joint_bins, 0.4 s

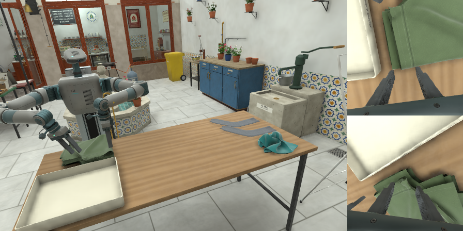R joints 91 31 -91 88 -77 70 -86, 673 -66 115, 1 39 -92, -63 -71 -31, 56. L joints 94 28 -93 88 94 -89 -30, 663 132 108, -1 0 -100, -100 0 1, 56. Torso joints 613. Base. Camera 1851 146 728, -87 31 -39, 36 93 -7

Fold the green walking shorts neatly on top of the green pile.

137 113 117 122 123 140 184 112 127 126 129 122 132 125 127 112 128 128 128 128
